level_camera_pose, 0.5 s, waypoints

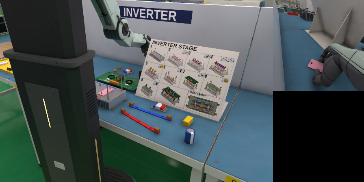R 170 518 1152, 41 91 4, 10 -1 -99, 18, tips 23 29 129, 23 81 131, 8 52 85, -13 48 75. Base. Camera 517, 0 46 89, 100 0 0
R542629538541591504510499401018t500500500i500500500m500500500r500500500 B500500500

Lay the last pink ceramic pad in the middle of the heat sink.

R539619539541591506515499401015t500501499i500497499m500501494r500501496
